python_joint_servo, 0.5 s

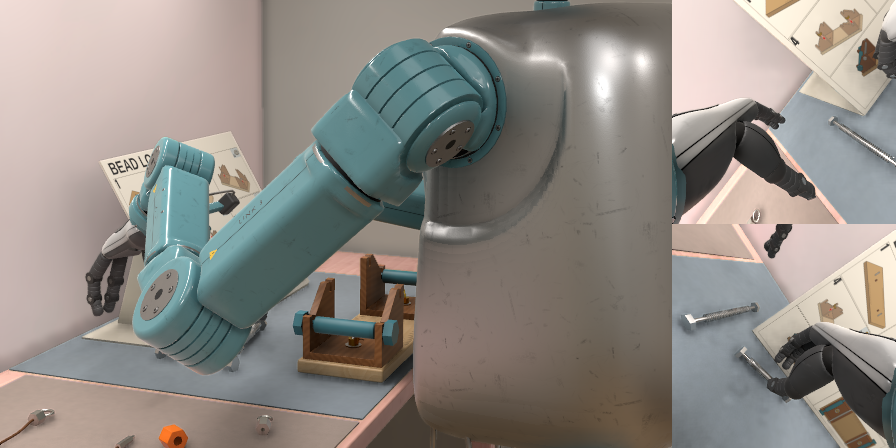R joints 55 13 -55 86 22 -74 23, 574 -35 48, 7 -14 -99, 87 49 0, 26, tips 15 27 125, 24 68 125, 6 67 125. L joints 46 22 -36 101 16 -90 41, 571 172 89, 0 0 -100, -100 -8 0, 96, tips 16 12 123, 24 -105 125, 6 -106 125. Torso joints 292. Base. Camera -522 1023 471, 65 -74 -19, -75 -66 0
right.servo_j([0.953, 0.220, -0.967, 1.502, 0.389, -1.283, 0.395])
right.gripper.move(0.026)
right.move_thumb(0.015, 0.027, 0.125)
right.move_index(0.024, 0.068, 0.125)
right.move_middle(0.006, 0.067, 0.125)
left.servo_j([0.800, 0.386, -0.626, 1.754, 0.285, -1.567, 0.716])
left.gripper.move(0.096)
left.move_thumb(0.016, 0.012, 0.123)
left.move_index(0.024, -0.105, 0.125)
left.move_middle(0.006, -0.106, 0.125)
torso.move(0.292)
base.move(0.000, 0.000, 0.000)

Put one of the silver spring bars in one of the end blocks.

right.servo_j([0.913, 0.215, -0.980, 1.440, 0.358, -1.198, 0.390])
left.move_index(0.024, -0.106, 0.124)
